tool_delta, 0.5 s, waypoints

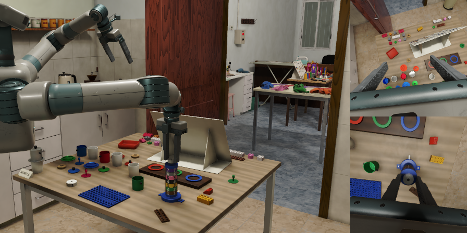R -12 527 1484, 0 100 0, 79 0 -61, 44. L -276 149 1913, 33 87 37, 75 0 -66, 128. Base. Camera 710, 0 23 97, 100 -1 0

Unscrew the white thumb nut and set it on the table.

R500499501500500647500 L500501500500500500500 B500500500
